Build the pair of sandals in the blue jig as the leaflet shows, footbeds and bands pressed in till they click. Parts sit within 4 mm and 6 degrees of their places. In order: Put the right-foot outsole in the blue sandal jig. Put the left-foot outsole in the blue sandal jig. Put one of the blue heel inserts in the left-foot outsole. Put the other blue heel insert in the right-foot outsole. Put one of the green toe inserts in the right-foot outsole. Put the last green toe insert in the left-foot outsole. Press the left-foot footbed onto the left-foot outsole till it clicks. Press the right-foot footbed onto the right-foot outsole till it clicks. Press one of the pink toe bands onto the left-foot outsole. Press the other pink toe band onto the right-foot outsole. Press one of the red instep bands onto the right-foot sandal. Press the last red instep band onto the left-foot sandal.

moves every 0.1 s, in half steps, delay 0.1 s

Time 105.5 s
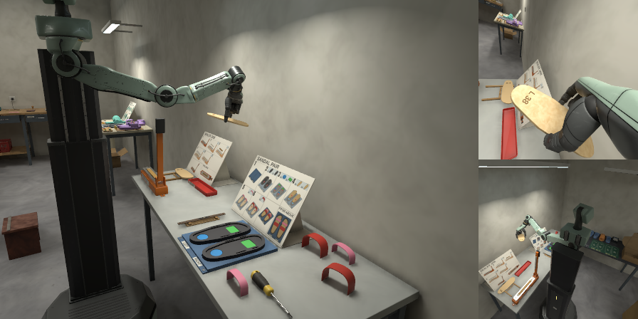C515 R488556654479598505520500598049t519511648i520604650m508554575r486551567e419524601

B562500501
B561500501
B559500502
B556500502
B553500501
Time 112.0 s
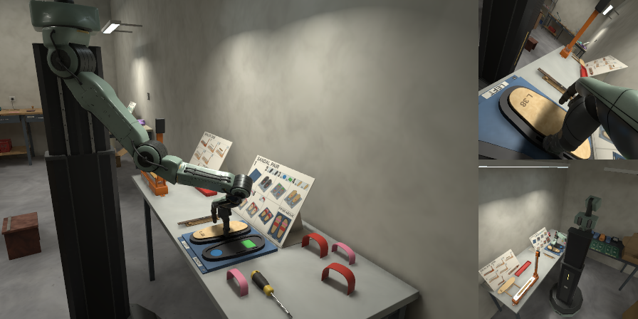C515 R483651532497599510452490587056t519507649i520610650m508554575r486551567e423572510

hold
Rm500499503r500499503
hold
hold
Rm500500501
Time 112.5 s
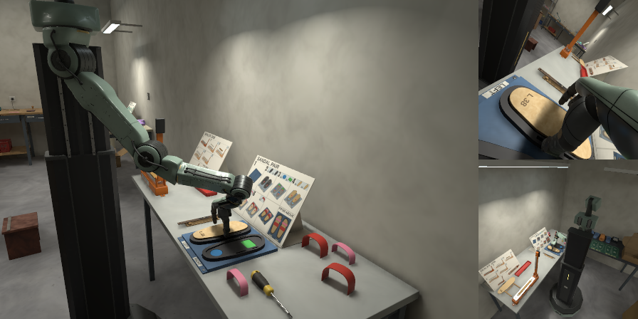C515 R483651532496599510452490587059t520503649i520608650m508553578r486550569e423572510

Rt500499499
R499498498
R499490498
R500488500t500504501i500496500m500499511r501498510
Rt500508501i500493499
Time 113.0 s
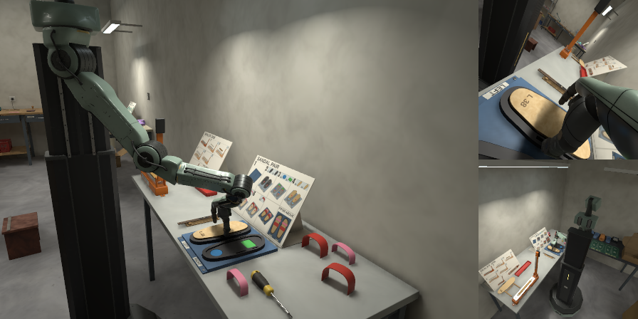C515 R483650531496599510452489587060t520502648i520608650m508553579r486550570e423572510

Rt500510497i500490493
Rt500511490i501490488
R500498500t501511485i502491484
Rt501507487i501494489
Rt501505490i501496493
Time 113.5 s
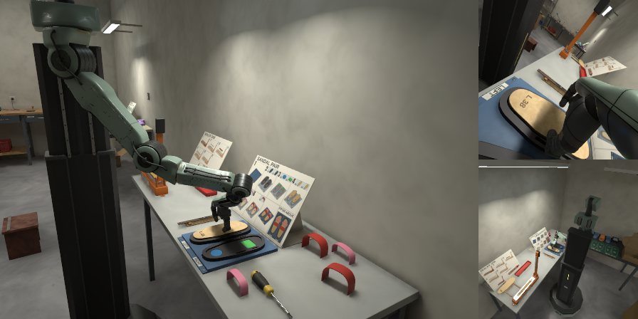C515 R483649532496599510452489587034t521519637i521592635m508552589r487548580e423572510

Rt501505494i500500501
R501506502498500499500t501507496i500499502m500500499r500500499
R503514503493500496500t500500499i500499498m500500501r499500500
R503520505488500495500t500498502i500501500r499500500
R503520505488500493500t499499501i500498499m500500499r500500499
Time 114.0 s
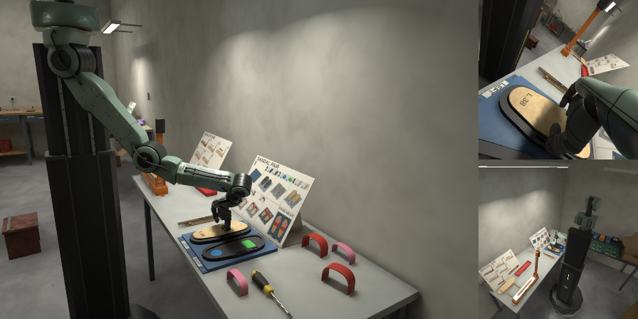C515 R484651532498600506452494587027t522525629i522589632m508552590r486548579e422572511

R503518503490502494500t500499500i500500499m500500499r501500500
R500516500i500500499
R499512498t501504498i501497497m500500499r500500499
R500508494t500501499i500499500m500500501r500500501
R502512491t500501499i500497500r499500500
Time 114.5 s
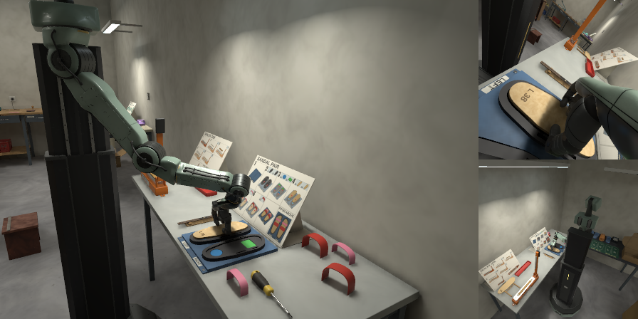C515 R484655532501600501452500588026t522525629i522588629m508552588r487548579e421573513

R501516496t500499500i500501501r500500501
R500518500
R498526501t500499501
R498534501
R498540501i499502503
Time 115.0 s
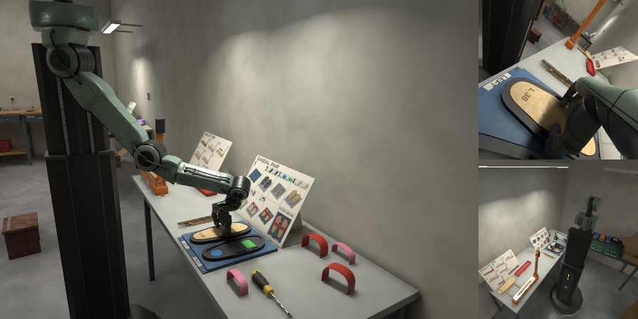C515 R485657532501600501453500588026t522525627i523587628m508552590r487548580e423572512

R498542501i499501504
hold
R499530502
R499510502i498500506
R498492501t499498504i498501506
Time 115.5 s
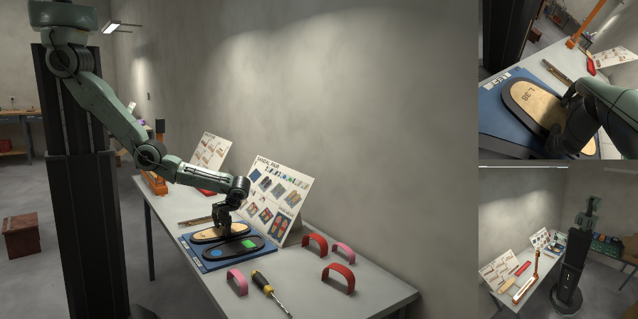C515 R485657532501600500452500588026t522525628i523587628m508552590r487548580e422572513

R498476501t499498504i498502506
R498472501t500500501i499503504
Rt500501499i500500499
Ri501499497
Ri500499496
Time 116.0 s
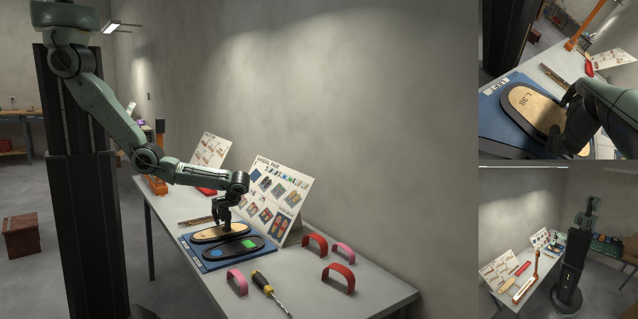C515 R484652532501600501452500588027t522524630i522589633m508552590r487548580e420574513

R502500499t500500499i500500498
hold
R501496502t500499500i500501500
R504476514t499495505i499504505
R507452527t496492510i497508510
